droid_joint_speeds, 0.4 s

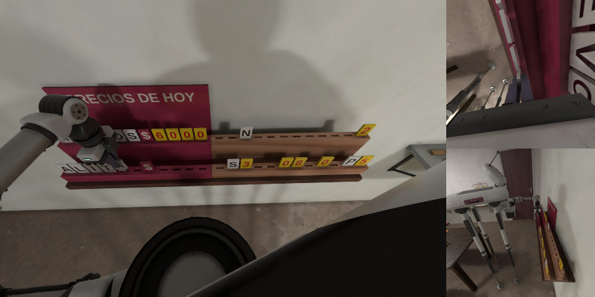R joints -80 96 86 112 82 92 79, 658 180 955, 0 -1 -100, 93 -37 0, 5. Torso joints 643. Base. Head -23 52. Camera 239 -29 1427, 56 -24 -79, -39 -92 0

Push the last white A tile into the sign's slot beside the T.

[0.00, -0.05, 0.08, 0.01, 0.08, -0.06, 0.00, 1.00, 0.000, 0.000, 0.000, 0.000, 0.00, 0.00]
